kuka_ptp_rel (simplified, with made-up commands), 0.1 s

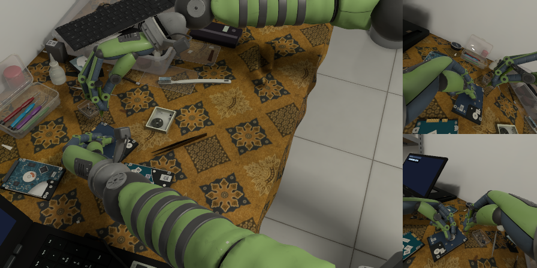R joints 12 84 68 39 -51 30 -17, 932 10 810, 18 52 -83, 83 38 42, 0, tips 15 38 146, 23 46 143, 6 51 144. L joints 10 67 21 63 52 5 -32, 915 59 759, 23 -79 -57, -95 -30 4, 0, tips 15 -31 146, 22 -51 144, 0 -33 81. Torso joints 312. Camera 531 489 1453, 24 -58 -78, -92 -38 0

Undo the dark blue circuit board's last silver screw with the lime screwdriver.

; hold
